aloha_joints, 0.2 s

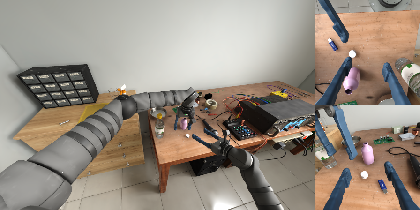R joints 0 28 -8 112 -135 49 -42, 572 -184 105, 74 57 -36, 61 -79 0, 86. L joints 83 -1 -94 59 -125 101 40, 593 -67 123, 0 0 -100, -19 98 0, 78. Camera 105 15 679, 77 14 -62, 18 -98 0
[1.454, -0.011, -1.633, 1.035, -2.179, 1.755, 0.707, 0.63, -0.001, 0.493, -0.139, 1.959, -2.358, 0.849, -0.734, 0.69]

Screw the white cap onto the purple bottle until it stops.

[1.386, -0.108, -1.596, 0.886, -2.248, 1.742, 1.125, 0.63, -0.001, 0.494, -0.138, 1.959, -2.357, 0.849, -0.735, 0.69]
